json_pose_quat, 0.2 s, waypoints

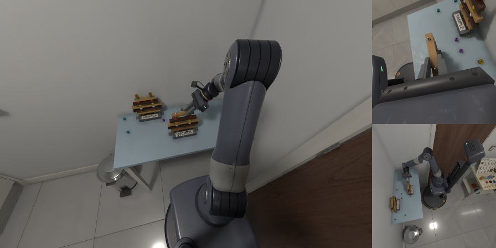R 489 9 184, 2 71 -71, 100 -2 0, 19. Base. Head -14 53. Camera 13 135 719, 59 -15 -79, -25 -97 0
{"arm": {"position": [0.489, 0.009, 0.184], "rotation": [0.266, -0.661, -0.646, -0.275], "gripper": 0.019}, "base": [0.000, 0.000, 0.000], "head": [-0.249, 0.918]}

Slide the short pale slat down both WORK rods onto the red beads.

{"arm": {"position": [0.490, 0.009, 0.170], "gripper": 0.034}}
